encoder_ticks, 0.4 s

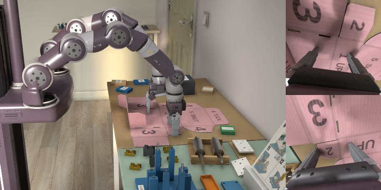R joints -6 54 9 71 2 46 3, 562 -134 14, 0 3 -100, -1 100 3, 94. L joints -12 50 11 78 19 40 -93, 530 43 17, 0 -21 -98, 100 0 0, 93. Torso joints 603. Base. Camera 328 -1465 646, 8 94 -34, 100 -8 1
1985,2665,2152,2851,2074,2569,2087,94,1915,2618,2169,2936,2265,2507,991,93,603,0,0,2048

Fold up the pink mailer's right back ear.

1982,2651,2147,2855,2090,2583,2078,94,1916,2637,2175,2927,2277,2498,974,94,602,0,0,2048
